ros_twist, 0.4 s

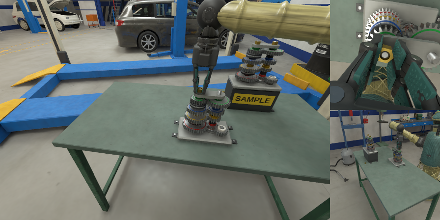R 613 -252 231, 0 0 -100, -49 -87 0, 18. Base. Head -11 35. Camera 136 -18 483, 80 -16 -58, -20 -98 0

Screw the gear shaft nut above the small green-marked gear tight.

twist: {linear: {x: 0.000, y: 0.000, z: -0.003}, angular: {x: 0.00, y: 0.01, z: -1.99}}
gripper: {position: 0.011}
cmd_vel: {linear: {x: 0.000, y: 0.000}, angular: {z: 0.000}}
head: {pan: 0.00, tilt: 0.00}
